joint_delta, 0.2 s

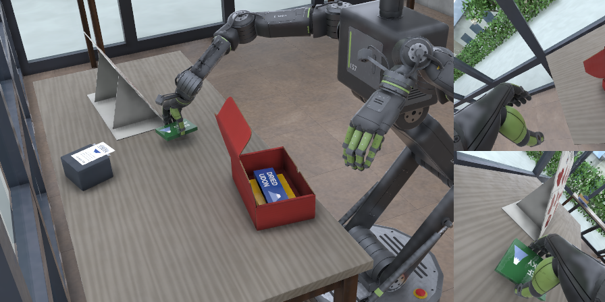R joints 86 38 -106 71 58 -86 115, 587 -358 56, 0 0 -100, 26 -97 0, 76, tips 16 2 125, 21 94 127, 4 92 125, -13 92 122, -27 91 109. L joints 70 88 -34 120 80 -95 44, 384 421 337, 1 0 -100, -96 -29 -1, 70, tips 15 -4 125, 21 -89 126, 4 -90 126, -12 -89 121, -27 -92 108. Torso joints 389. Base. Camera 977 1218 975, -29 -79 -54, -92 38 -7

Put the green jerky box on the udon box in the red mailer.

R505500503501502494495485t498512500i500500500m501491499r500498500l500500500 L500500500500499500500501t500500500i500499500m500500500r500500500l500500500 B500500500
